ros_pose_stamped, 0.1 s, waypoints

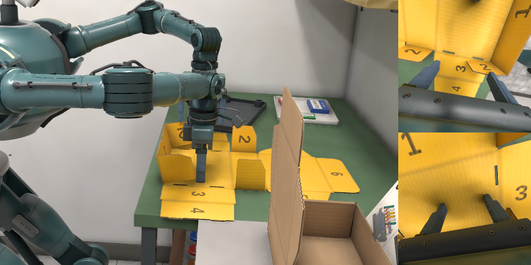R 478 -41 815, 1 0 -100, 1 -100 0, 74. L 470 135 890, -1 0 -100, -100 0 1, 95. Base. Camera 486 -1195 1293, -1 95 -32, 100 3 5
right_pose: {position: {x: 0.4785, y: -0.0408, z: 0.8147}, orientation: {x: -1.000, y: -0.006, z: -0.006, w: 0.000}}
right_gripper: {position: 0.0744}
left_pose: {position: {x: 0.4701, y: 0.1349, z: 0.8905}, orientation: {x: 0.707, y: -0.707, z: -0.002, w: 0.004}}
left_gripper: {position: 0.0945}
base: {forward: 0.0000, left: 0.0000, turn_left: 0.000}

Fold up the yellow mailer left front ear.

right_pose: {position: {x: 0.4765, y: -0.0409, z: 0.7927}, orientation: {x: -1.000, y: -0.007, z: -0.002, w: 0.003}}
right_gripper: {position: 0.0740}
left_pose: {position: {x: 0.4929, y: 0.1360, z: 0.8713}, orientation: {x: 0.709, y: -0.706, z: 0.000, w: 0.004}}
left_gripper: {position: 0.0940}
base: {forward: 0.0004, left: 0.0005, turn_left: 0.000}
